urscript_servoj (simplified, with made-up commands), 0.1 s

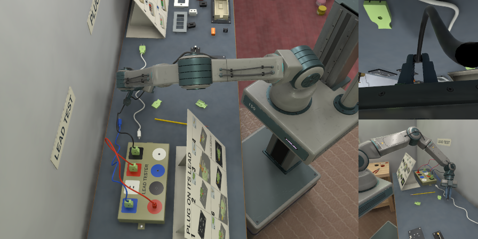R joints 17 71 -40 80 5 57 -68, 379 -442 58, -59 -22 -77, 40 -91 -5, 13. Torso joints 598. Base. Camera 844 381 1238, -32 -44 -84, -80 60 -1
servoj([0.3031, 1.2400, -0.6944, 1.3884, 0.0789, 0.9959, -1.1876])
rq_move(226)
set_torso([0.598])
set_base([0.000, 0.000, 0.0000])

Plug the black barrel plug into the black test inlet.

servoj([0.3004, 1.2220, -0.6924, 1.4059, 0.0752, 0.9886, -1.1997])
rq_move(255)
set_base([0.000, 0.000, 0.0001])
